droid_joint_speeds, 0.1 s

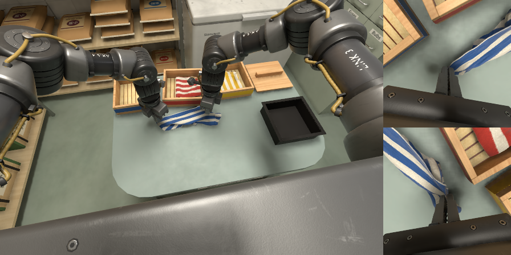R joints 89 15 -123 86 -57 1 100, 535 -162 51, 0 0 -100, 88 -47 0, 4. L joints 86 1 -120 75 -60 3 120, 536 59 44, 0 0 -100, -72 -69 0, 2. Torso joints 804. Camera 115 -12 682, 48 -9 -87, -18 -98 0

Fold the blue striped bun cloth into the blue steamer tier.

[-0.02, 0.01, -0.01, 0.02, 0.01, -0.03, 0.01, 1.00, 0.00, 0.01, -0.02, 0.05, 0.02, -0.02, 0.04, 1.00, 0.002]
